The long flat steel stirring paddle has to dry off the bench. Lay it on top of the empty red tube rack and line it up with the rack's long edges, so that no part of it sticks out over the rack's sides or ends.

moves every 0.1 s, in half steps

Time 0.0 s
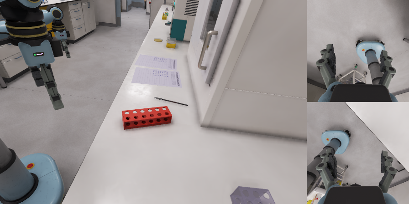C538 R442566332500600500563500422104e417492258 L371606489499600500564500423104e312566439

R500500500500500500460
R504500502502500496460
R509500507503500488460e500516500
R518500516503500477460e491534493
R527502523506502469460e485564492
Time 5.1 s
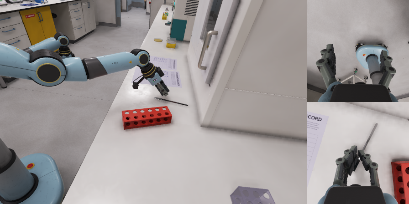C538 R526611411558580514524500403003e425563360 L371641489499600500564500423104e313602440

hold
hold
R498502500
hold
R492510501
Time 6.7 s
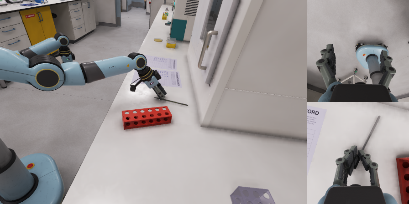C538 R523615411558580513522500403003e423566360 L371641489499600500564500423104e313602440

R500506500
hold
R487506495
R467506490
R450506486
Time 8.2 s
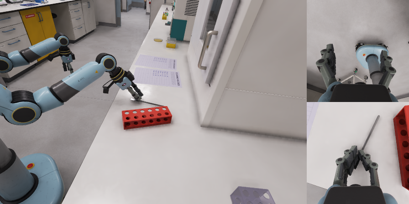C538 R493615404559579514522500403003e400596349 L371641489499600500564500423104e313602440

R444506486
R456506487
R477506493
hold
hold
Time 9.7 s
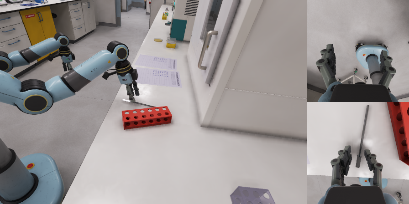C538 R489613401523597504489507401035e414583353 L371641489499600500564500423104e313602440

R517502492499534538500
R511502495498522530500
R509498495496510521500
R504498498497504510500
hold
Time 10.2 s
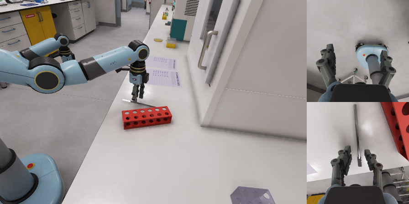C538 R492613399499600500470499404035e425566357 L371641489499600500564500423104e313602440

hold
hold
R500504498500496498500
R500514496502492498500
R500522496502492498500
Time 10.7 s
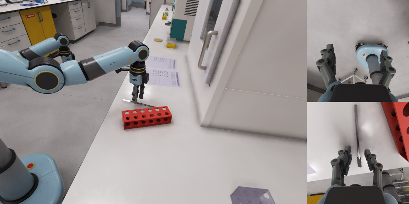C538 R492614399500600500473500404035e424567357 L371641489499600500564500423104e313602440

R500524496
R500520500
R500512500
R500508500
hold
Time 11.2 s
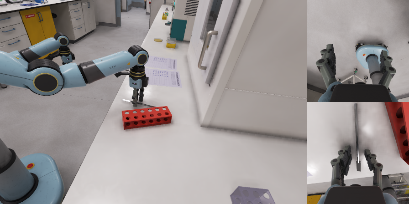C538 R492618399501600500474500403036e424568356 L371641489499600500564500423104e313602440

R500506500
hold
hold
R500506500500500500490
R500506500500500500490
R500506500500500500490
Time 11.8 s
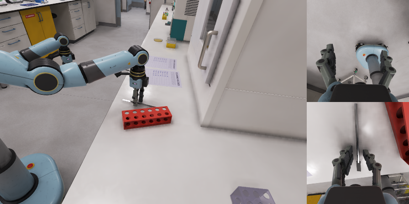C538 R492618399500600500474500403027e424568356 L371641489499600500564500423104e313602440

R500506500500500500490
R500506498500500500490
R498506498500500500480
hold
hold
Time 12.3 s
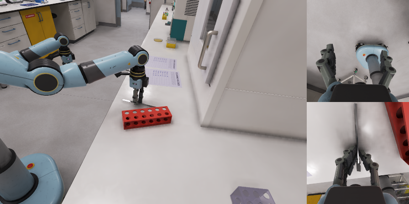C538 R492618399500600500474500403007e424568356 L371641489499600500564500423104e313602440

hold
hold
R500494498502498498500
R502472496502494496500
R506444485501484494500
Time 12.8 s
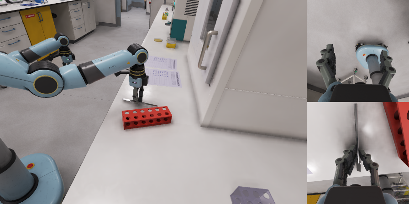C538 R492616398502600501476501403006e424569355 L372641489499600500564500423104e313602440

R510424469501474494500
R514426452502466496500
R519438439500462498500
R522456429498462500500
R525470419496462502500
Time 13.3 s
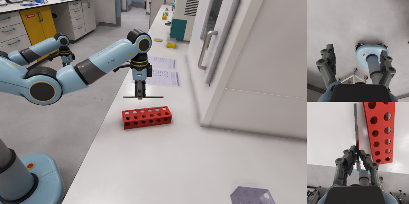C538 R496599384505600503508502400006e427570347 L371641489499600500564500423104e313602440

R524490417494466503500
R525510423495470505500
R519524439497478506500
R512528462498490504500
R504520481498498502500
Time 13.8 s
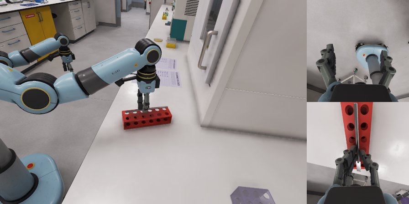C538 R501603369500600501527501404006e431568336 L371641489499600500564500423104e313602440

R499510494
R500500498
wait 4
R498498500
hold
hold
hold
R498502502
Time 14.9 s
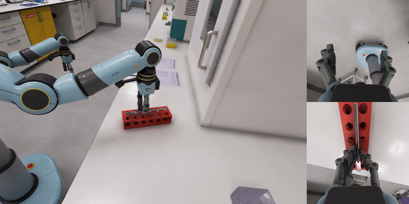C538 R501604368500600500527500404006e431569336 L371641489499600500564500423104e313602440

R496508502500502498500
R496510502
R498510500
hold
hold
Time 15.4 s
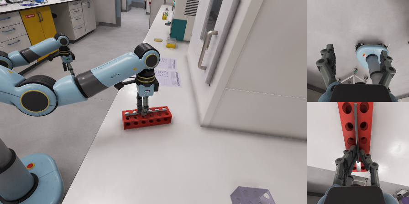C538 R501606368501600500526500403006e430570336 L371641489499600500564500423104e313602440

hold
R498498500500500500533
hold
hold
hold
hold
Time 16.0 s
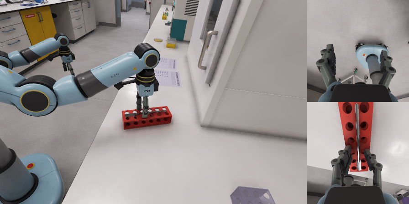C538 R501606369501600500526500403039e430570336 L371641489499600500564500423104e313602440

hold
R500496500
R502476500
R506452501
R521426508
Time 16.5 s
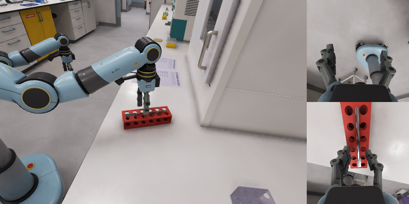C538 R502600369501600500526500404040e431568336 L371641489499600500564500423104e313602440

R536414514
R542416517
R538432514
R523460507
R510484503
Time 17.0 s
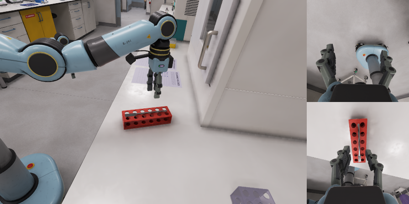C538 R510584372500600500526500404040e438548344 L371641489499600500564500423104e313602440

R502498500
hold
hold
hold
hold
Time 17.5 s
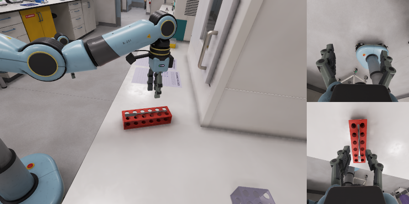C538 R510583372501600500526500404040e438548344 L371641489499600500564500423104e313602440

hold
hold
hold
hold
hold
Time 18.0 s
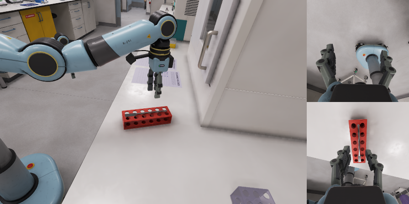C538 R510584372501600500526500404040e438548344 L371641489499600500564500423104e313602440

done
